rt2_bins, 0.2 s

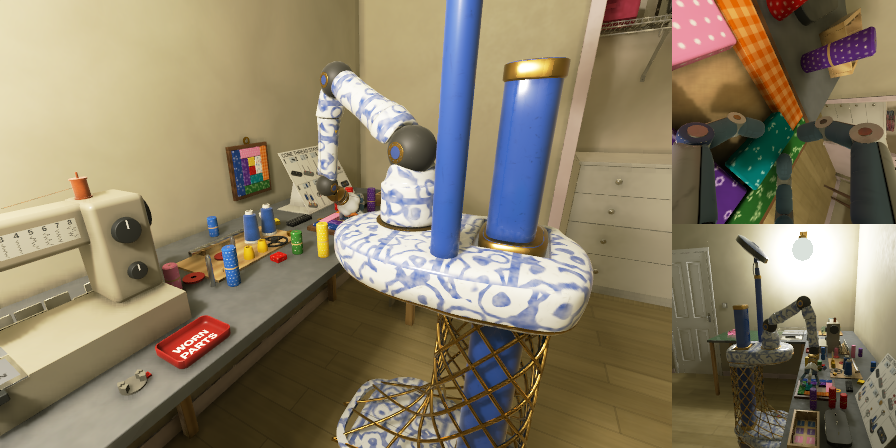R 369 -349 40, -12 -76 -63, -83 -28 49, 40, tips 0 -31 133, 21 12 132, -24 14 133. Base. Camera -179 728 437, 50 -80 -34, -86 -51 -4

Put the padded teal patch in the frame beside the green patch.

0 128 127 129 128 128 128 178 128 125 130 129 128 128 127 129 128 128 128 128
